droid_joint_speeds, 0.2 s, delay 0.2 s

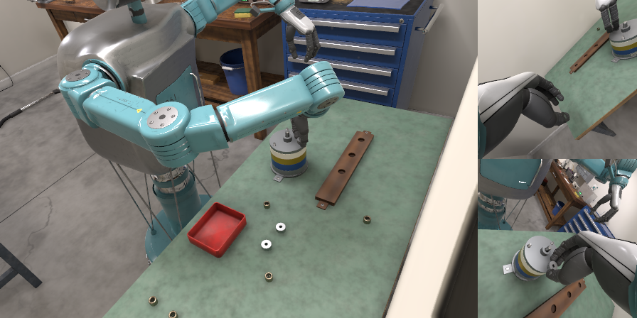R joints 99 22 -80 62 121 -88 -75, 552 -87 106, 0 0 -100, -43 90 0, 18, tips 15 30 124, 24 63 125, 7 62 125. L joints 121 66 -92 130 77 -73 53, 469 226 168, 0 0 -100, -97 25 0, 27, tips 15 -26 125, 23 -68 126, 6 -68 126. Torso joints 234. Base. Camera 722 -700 606, -38 66 -65, 91 39 -14

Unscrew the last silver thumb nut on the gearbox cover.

[0.41, 0.49, -0.55, 1.11, -0.89, 1.12, 2.51, 0.75, 0.000, -0.006, 0.000, 0.000, 0.000, 0.000, 0.000, 0.011, 0.001, 0.00, 0.00, 0.00, 0.01, -0.01, 0.00, 0.01, 0.72, 0.000, 0.000, 0.000, 0.000, 0.000, 0.000, 0.000, 0.000, 0.000, 0.002, 0.000, 0.000, 0.00]
